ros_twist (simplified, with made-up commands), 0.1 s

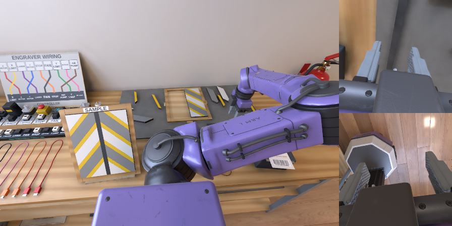R 377 -312 146, 0 0 -100, 0 -100 0, 94. L 393 555 77, 0 0 -100, 3 100 0, 46. Base. Head 86 45. Camera 56 81 594, 5 71 -71, 100 -7 0

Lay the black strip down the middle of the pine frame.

right_twist: {linear: {x: 0.000, y: 0.000, z: 0.000}, angular: {x: 0.00, y: 0.00, z: 0.00}}
right_gripper: {position: 0.094}
left_twist: {linear: {x: 0.004, y: 0.000, z: -0.063}, angular: {x: 0.01, y: 0.01, z: -0.07}}
left_gripper: {position: 0.046}
cmd_vel: {linear: {x: 0.000, y: 0.000}, angular: {z: 0.00}}
head: {pan: 0.00, tilt: 0.00}
